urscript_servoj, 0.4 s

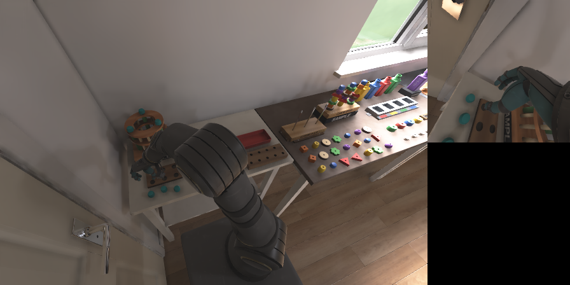R joints -49 22 -25 115 69 36 -98, 410 264 146, 0 0 -100, 33 94 0, 41, tips 13 13 105, 20 66 105, 5 66 105. Torso joints 575. Base. Camera 12 133 743, 61 -22 -76, -34 -94 0
servoj([-0.8504, 0.3831, -0.4421, 2.0079, 1.1999, 0.6339, -1.7164])
rq_move(126)
set_thumb([0.013, 0.013, 0.105])
set_index([0.020, 0.066, 0.105])
set_middle([0.005, 0.066, 0.105])
set_torso([0.575])
set_base([0.000, 0.000, 0.0000])

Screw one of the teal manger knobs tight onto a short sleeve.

servoj([-0.7646, 0.6205, -0.2848, 1.9891, 1.5919, 0.5344, -2.0825])
rq_move(125)
set_thumb([0.013, 0.012, 0.105])
set_index([0.020, 0.067, 0.105])
set_middle([0.006, 0.066, 0.105])
set_base([0.000, 0.000, 0.0002])
